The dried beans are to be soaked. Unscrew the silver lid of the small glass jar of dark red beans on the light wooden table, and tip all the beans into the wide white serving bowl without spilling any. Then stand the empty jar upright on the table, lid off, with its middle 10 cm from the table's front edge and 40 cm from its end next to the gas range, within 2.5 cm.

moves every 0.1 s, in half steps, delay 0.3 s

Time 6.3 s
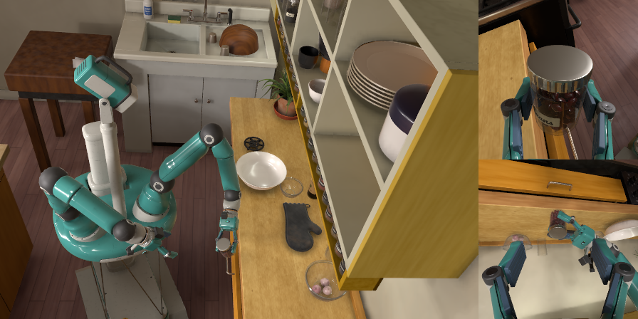C544 R472839483560574529464492593078e375775496 L520872503489546412408529527053e499782579

R528518502 L468492470504518486500
R513506501496502498500 L482494485
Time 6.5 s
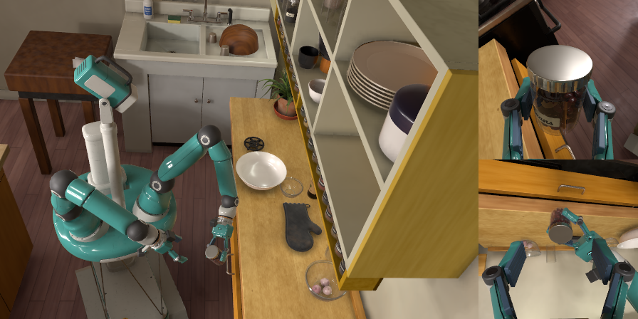C544 R483847483560577520471498596078e385778496 L509871492478554419421538548053e497781572

L494496495499502497500
hold
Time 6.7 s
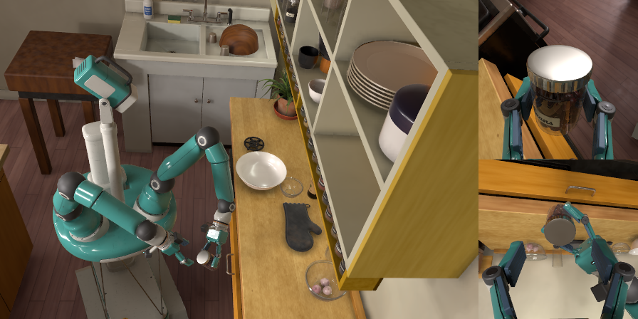C544 R486850483561578516474500597078e387778496 L504871488475558422427542555053e496780571

hold
hold
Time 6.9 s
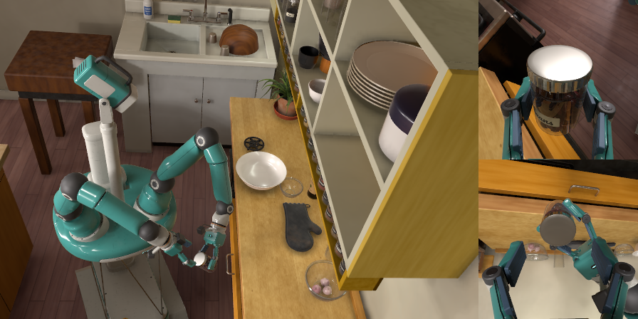C544 R488851483561578515475502597078e389779496 L502871486473559424431543558053e495780570

hold
hold
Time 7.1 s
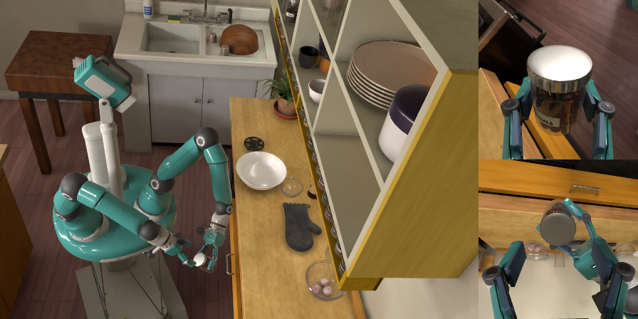C544 R488851484561578514475502597078e388779496 L502871486474559424431544558053e495780570

hold
hold
